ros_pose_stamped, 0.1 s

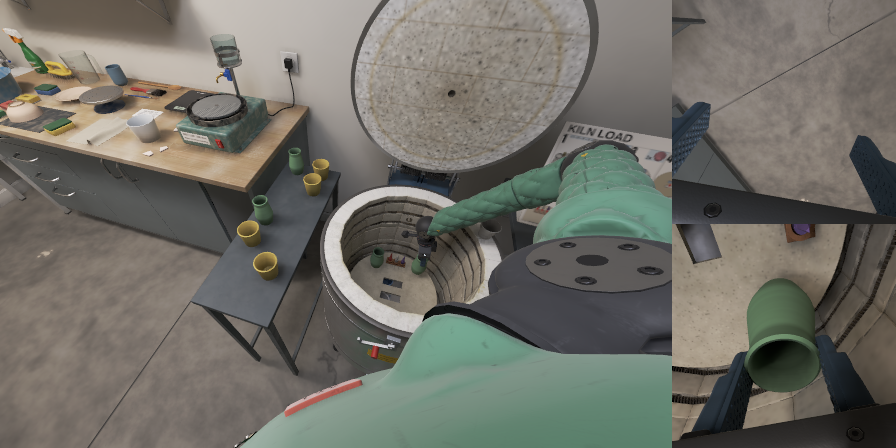R 464 -679 292, -13 -12 -98, 70 -71 0, 49. L 592 692 1053, 0 0 -100, 0 100 0, 110. Base. Head -30 50. Camera 126 -38 1267, 55 -32 -77, -50 -87 0
right_pose: {position: {x: 0.4636, y: -0.6788, z: 0.2924}, orientation: {x: 0.922, y: 0.378, z: -0.081, w: 0.032}}
right_gripper: {position: 0.0490}
left_pose: {position: {x: 0.5924, y: 0.6917, z: 1.0527}, orientation: {x: 0.000, y: -1.000, z: 0.000, w: 0.001}}
left_gripper: {position: 0.1100}
base: {forward: 0.0000, left: 0.0000, turn_left: 0.000}
head: {pan: -0.524, tilt: 0.873}

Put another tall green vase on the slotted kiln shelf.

right_pose: {position: {x: 0.4633, y: -0.6782, z: 0.2835}, orientation: {x: 0.922, y: 0.378, z: -0.080, w: 0.033}}
right_gripper: {position: 0.0433}
left_pose: {position: {x: 0.5920, y: 0.6917, z: 1.0528}, orientation: {x: 0.000, y: -1.000, z: 0.000, w: 0.001}}
